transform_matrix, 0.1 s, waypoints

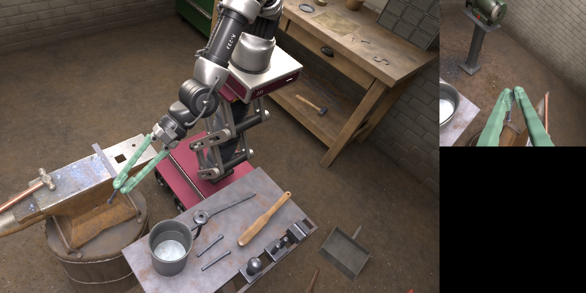R 317 -663 623, 7 -79 -60, -62 -51 59, 2. Camera 688 -790 1231, -43 49 -76, 61 78 15
matrix: 0.778 -0.624 0.073 0.317 -0.333 -0.508 -0.794 -0.663 0.533 0.593 -0.603 0.623; gripper: 0.002

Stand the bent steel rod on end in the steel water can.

matrix: 0.676 -0.709 0.200 0.356 -0.408 -0.586 -0.700 -0.651 0.614 0.392 -0.685 0.652; gripper: 0.000
